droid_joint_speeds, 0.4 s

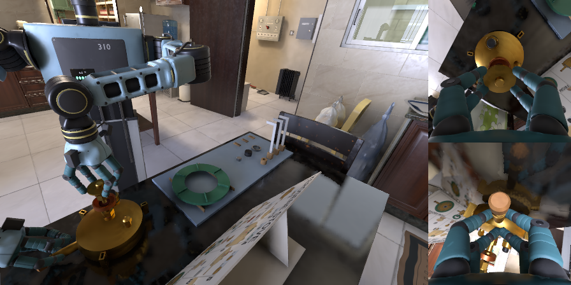R joints 45 42 -66 70 -63 62 -28, 494 -131 818, -5 78 -63, -88 -33 -34, 14, tips 18 -16 130, 19 14 130, -19 5 130, -19 -5 130. L joints 91 11 -97 84 -88 84 133, 464 -21 958, 0 0 -100, 50 86 0, 40, tips 19 28 131, 19 -28 131, -19 -27 131, -19 27 131. Torso joints 725. Base. Camera 892 77 1302, -78 37 -51, 40 92 5

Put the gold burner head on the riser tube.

[0.00, 0.00, 0.00, 0.00, 0.00, 0.00, 0.00, 1.00, 0.000, 0.000, 0.000, 0.000, 0.000, 0.000, 0.000, 0.000, 0.000, 0.000, 0.000, 0.000, -0.04, -0.01, -0.03, -0.01, -0.04, -0.04, 0.00, 0.77, 0.000, 0.000, 0.000, 0.000, 0.000, 0.000, 0.000, 0.000, 0.000, 0.000, 0.000, 0.000, 0.000, 0.000, 0.000, 0.000]
